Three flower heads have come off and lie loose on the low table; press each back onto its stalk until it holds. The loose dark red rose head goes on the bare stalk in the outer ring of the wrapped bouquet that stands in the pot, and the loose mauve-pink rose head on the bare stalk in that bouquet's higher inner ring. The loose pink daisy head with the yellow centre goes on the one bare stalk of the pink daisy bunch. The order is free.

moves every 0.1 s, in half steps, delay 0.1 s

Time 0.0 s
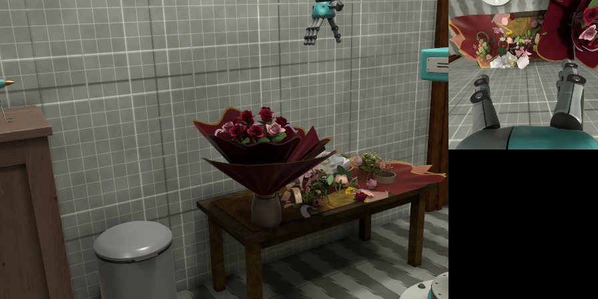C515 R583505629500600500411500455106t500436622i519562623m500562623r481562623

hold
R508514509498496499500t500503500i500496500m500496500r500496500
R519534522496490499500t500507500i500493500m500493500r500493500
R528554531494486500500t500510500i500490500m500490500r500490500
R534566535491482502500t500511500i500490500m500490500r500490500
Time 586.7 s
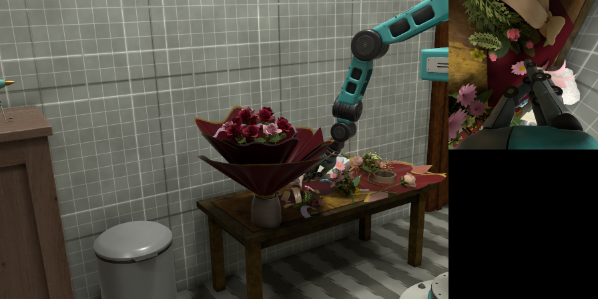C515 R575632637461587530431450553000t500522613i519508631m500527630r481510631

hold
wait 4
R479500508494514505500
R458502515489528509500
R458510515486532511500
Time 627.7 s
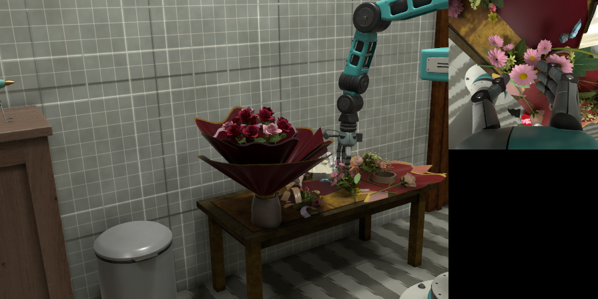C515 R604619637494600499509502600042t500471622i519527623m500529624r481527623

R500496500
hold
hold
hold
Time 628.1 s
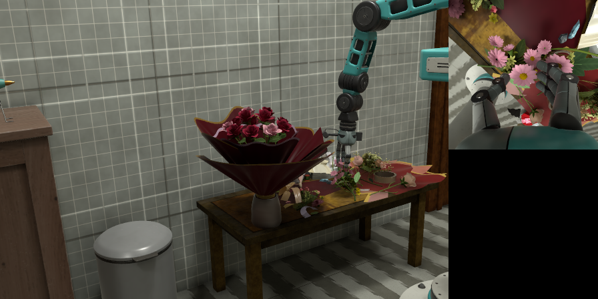C515 R604618637494600499509502600042t500471622i519527623m500529624r481527623

hold
hold
hold
hold
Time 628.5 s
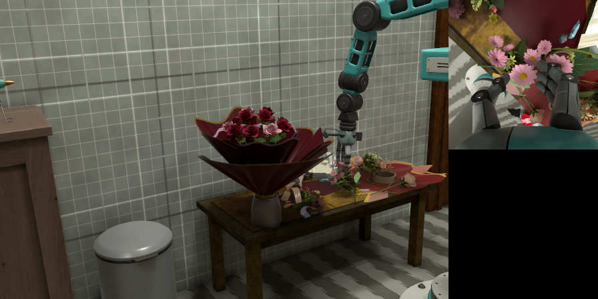C515 R604618637494600499509502600042t500471622i519527623m500529624r481527623

hold
R496494501
R491490502499498502500
R488490505
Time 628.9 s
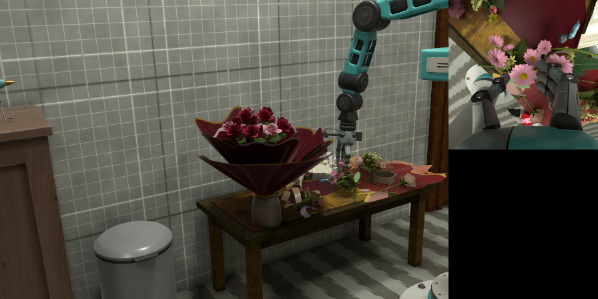C515 R604617637494600499509502600042t500471622i519527623m500529624r481527623

R486490506500498500500
R481492507
R477494506500498500500
R475496507500496500500
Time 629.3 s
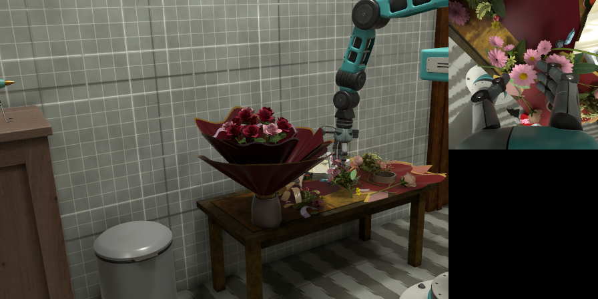C515 R601615638493600498508502600042t500471622i519527623m500529624r481527623

R472496511
R469498512500496500500
R470500510
R470502510500498500500
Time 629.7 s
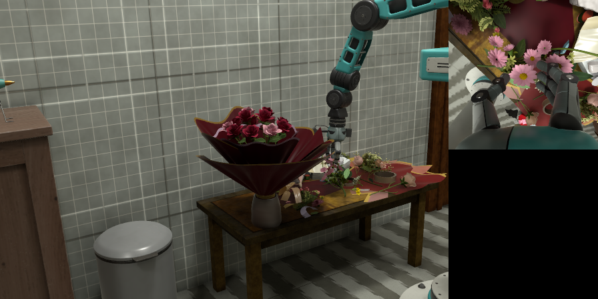C515 R594615640493600498505502600042t500471622i519527623m500529624r481527623

R470502510500496500500
R472504509
R476504510500498500500
R481506507500498500500
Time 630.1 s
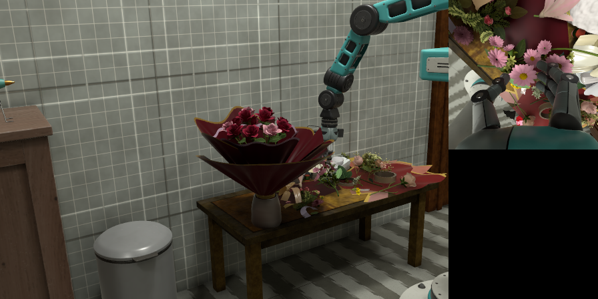C515 R588615642493600498503502600042t500471622i519527623m500529624r481527623

R484508506500498500500
R486510504500498500500
R491510502
hold
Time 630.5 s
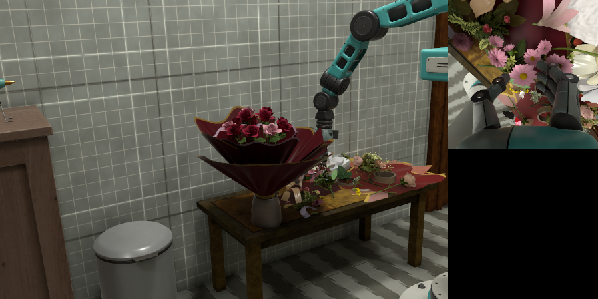C515 R584617644494600498501502600042t500471622i519527623m500529624r481527623

hold
R499500502
hold
R500500500500498500500
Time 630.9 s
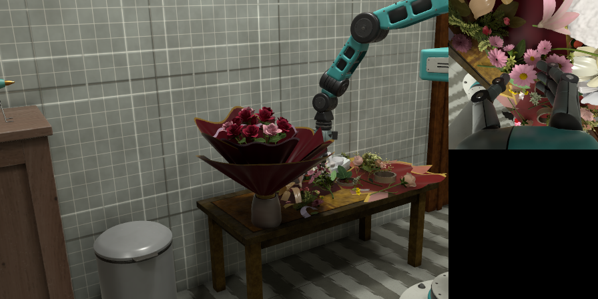C515 R584618644494600498501502600042t500471622i519527623m500529624r481527623

hold
hold
hold
hold
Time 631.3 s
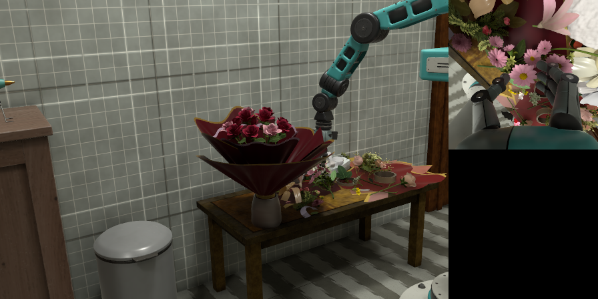C515 R584618644494600498500502600042t500471622i519527623m500529624r481527623

hold
hold
hold
R498504499
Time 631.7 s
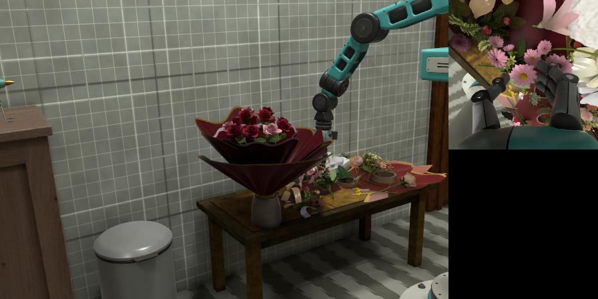C515 R584618644494600498500502600042t500471622i519527623m500529624r481527623

R496510501
R496512501
R498508501
R498506501
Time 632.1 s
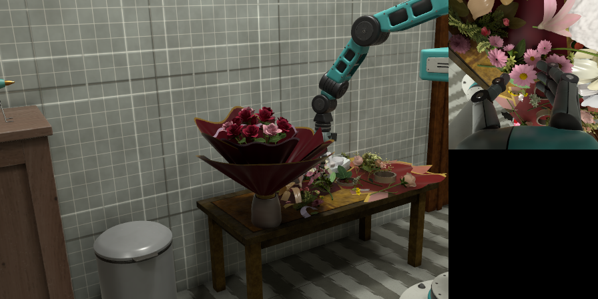C515 R583619644494600498500502600042t500471622i519527623m500529624r481527623

R498508501
R500506500
R500504500
hold
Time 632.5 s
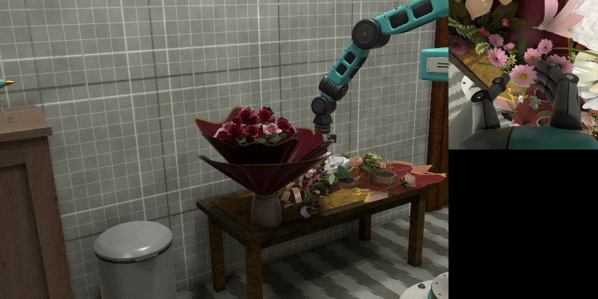C515 R583621644494600498500502600042t500471622i519527623m500529624r481527623

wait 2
Rt500501500m500499500
Rt500501500m500499500
Rt500499500m500501500r500501500
Ri500501500
Rt500498500i500502500m500502500r500502500
Rt500498500i500503500m500502500r500502500
Rt500494500i500506500m500505500r500506500
Rt500495500
Rm500503500
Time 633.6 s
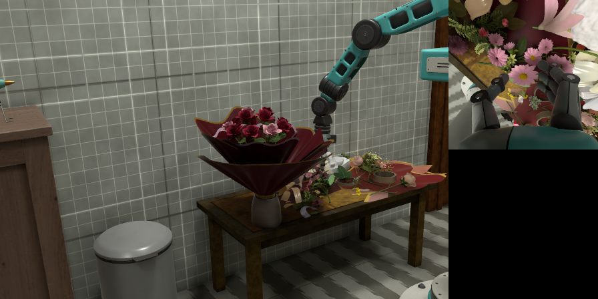C515 R583621644494600498500502600047t500469622i519529623m500531624r481529623

hold
hold
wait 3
R500488500
R504476499
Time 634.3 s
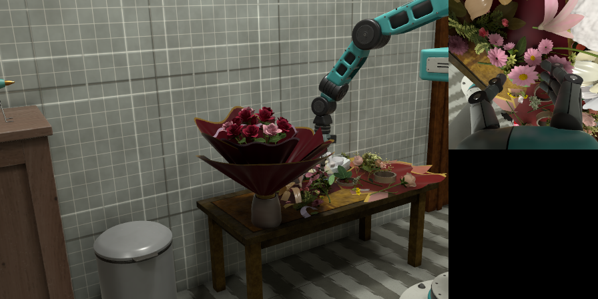C515 R583621644494600498500502600054t500465622i519533623m500534624r481533623

R509466498
R516464496
R526462497
R535462494
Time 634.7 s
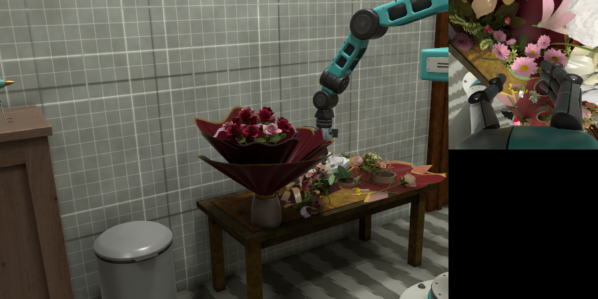C515 R584614644494600498500502600054t500465622i519533623m500534624r481533623

R545466490
R553472488
R556478487
R554484487
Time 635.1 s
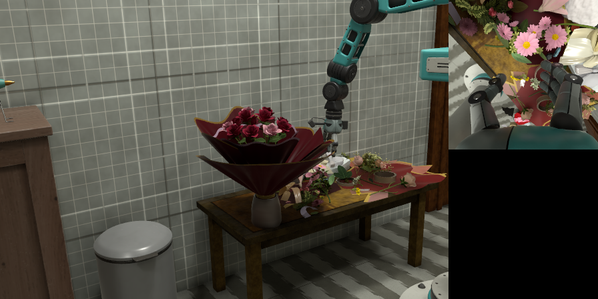C515 R594607642493600498500502600054t500465622i519533623m500534624r481533623

R532492491
hold
hold
hold
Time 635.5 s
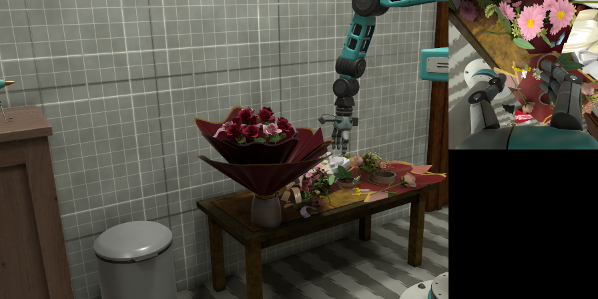C515 R602605640494600498500502600054t500465622i519533623m500534624r481533623

hold
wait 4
R512510495500490500500t500503499i500497500m500497499r500497500
R524518490502480501500t500507499i500493500m500493499r500493500
R530524490502474499500t500510500i500490500m500490500r500490500
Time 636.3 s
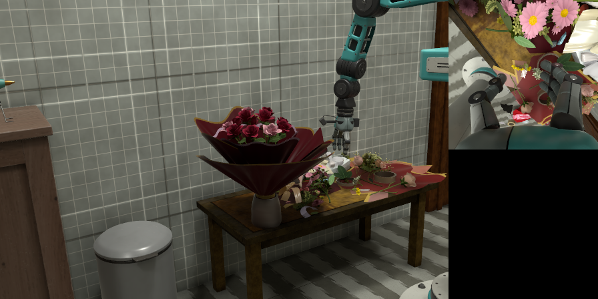C515 R603606639494600497495502600052t500466622i519532623m500533623r481532623

R531526488502468499500t500512500i500488500m500489500r500488500
R531528488502464499500t500512500i500488500m500488500r500488500
R533532487501462498500t500512500i500488500m500488500r500488500
R533534487501460498500t500511500i500493500m500489500r500490500
